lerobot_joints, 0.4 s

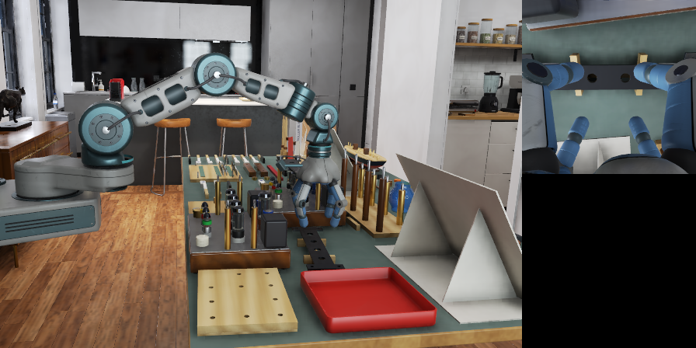R joints 48 -32 56 61 0 63 -32, 659 -271 105, 0 0 -100, 96 26 0, 88, tips 0 -53 158, 53 0 158, 0 53 158, -53 0 157. Torso joints 592. Base. Camera -113 -1197 470, 53 82 -21, 84 -54 2
{"j1.pos": 48.3, "j2.pos": -31.6, "j3.pos": 55.7, "j4.pos": 60.8, "j5.pos": 0.2, "j6.pos": 63.3, "j7.pos": -32.2, "grip.pos": 55, "thumb_x.pos": 0.0, "thumb_y.pos": -53.3, "thumb_z.pos": 157.7, "index_x.pos": 53.2, "index_y.pos": 0.0, "index_z.pos": 157.6, "middle_x.pos": 0.0, "middle_y.pos": 53.3, "middle_z.pos": 157.7, "ring_x.pos": -53.4, "ring_y.pos": 0.0, "ring_z.pos": 157.5, "t1.pos": 592.2, "forward.pos": 0.0, "left.pos": 0.0, "turn_left.pos": 0.0}

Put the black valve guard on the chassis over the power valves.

{"j1.pos": 49.4, "j2.pos": -33.0, "j3.pos": 59.1, "j4.pos": 60.0, "j5.pos": 0.2, "j6.pos": 60.5, "j7.pos": -31.9, "grip.pos": 55, "thumb_x.pos": 0.0, "thumb_y.pos": -53.5, "thumb_z.pos": 157.7, "index_x.pos": 53.3, "index_y.pos": 0.0, "index_z.pos": 157.1, "middle_x.pos": 0.0, "middle_y.pos": 53.0, "middle_z.pos": 156.9, "ring_x.pos": -53.6, "ring_y.pos": 0.0, "ring_z.pos": 156.9, "t1.pos": 591.5, "forward.pos": 0.0, "left.pos": 0.0, "turn_left.pos": 0.0}
